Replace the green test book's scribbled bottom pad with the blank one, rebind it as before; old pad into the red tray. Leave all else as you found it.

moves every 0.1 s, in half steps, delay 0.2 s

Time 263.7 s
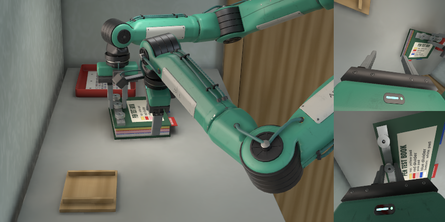C522 R470652619500600500599500514027e552600665 L495636562493592537483462591075e551611469

R504500500500572500500e498508488
R504500500500586500510
R504500500500516500508
R502498500500430500500
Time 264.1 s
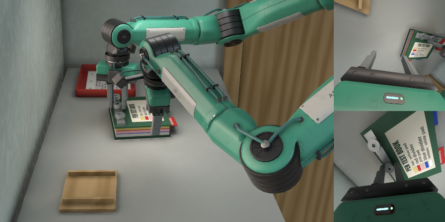C522 R470652619500600500596500473027e552602664 L495636562493592537483462591075e551611469

R500496500500388500500e488474508
R502498500500380500500
R502496500500380502500
R502496498500380500500
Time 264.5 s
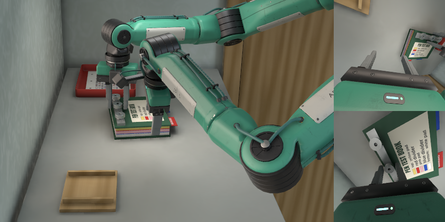C522 R470653619500600500600500491035e552600665 L495636562493592537483462591075e551611469

R502496498500382500500e490476504
R502498500500382500500
R502498502500382500500
R502498498500382500500
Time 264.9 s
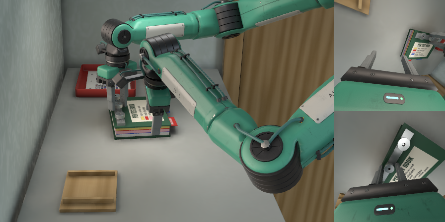C522 R470653619500600500560500580035e550596667 L495636562493592537483462591075e551612469

R502498498500382502500e492480502
R502496498500382502500
R502496500500380500500
R502498500500380500500
